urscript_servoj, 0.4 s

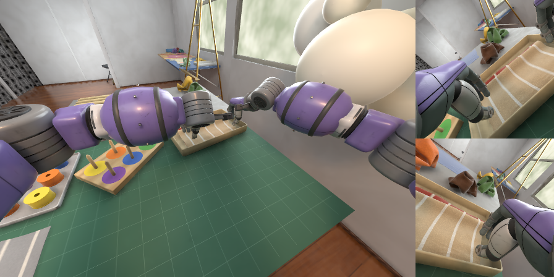R joints 122 33 -82 75 -121 47 -147, 747 -108 63, 25 8 -97, 92 30 26, 20, tips 15 29 124, 21 64 125, 4 65 125, -12 65 122. L joints 126 24 -89 98 37 -93 92, 650 57 63, 24 9 -97, -91 -32 -26, 20, tips 15 -29 124, 21 -64 125, 4 -64 125, -12 -65 122. Torso joints 246. Base. Head 0 37. Camera 220 0 361, 80 0 -60, 0 -100 0
servoj([2.1226, 0.5787, -1.4368, 1.3146, -2.1177, 0.8143, -2.5594]) # right
rq_move(201) # right
set_thumb([0.015, 0.029, 0.124]) # right
set_index([0.021, 0.064, 0.125]) # right
set_middle([0.004, 0.065, 0.125]) # right
set_ring([-0.012, 0.065, 0.122]) # right
servoj([2.1917, 0.4121, -1.5617, 1.7059, 0.6405, -1.6175, 1.6029]) # left
rq_move(201) # left
set_thumb([0.015, -0.029, 0.124]) # left
set_index([0.021, -0.064, 0.125]) # left
set_middle([0.004, -0.064, 0.125]) # left
set_ring([-0.012, -0.065, 0.122]) # left
set_torso([0.246])
set_base([0.000, 0.000, 0.0000])
set_head([0.0001, 0.6489])

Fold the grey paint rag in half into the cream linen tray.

servoj([2.1679, 0.5643, -1.4267, 1.3250, -2.1223, 0.8962, -2.5017]) # right
servoj([2.2412, 0.4482, -1.5363, 1.7392, 0.7142, -1.5895, 1.5186]) # left
rq_move(199) # left
set_index([0.021, -0.065, 0.126]) # left
set_middle([0.004, -0.065, 0.125]) # left
set_ring([-0.013, -0.065, 0.122]) # left
set_head([0.0018, 0.6493])
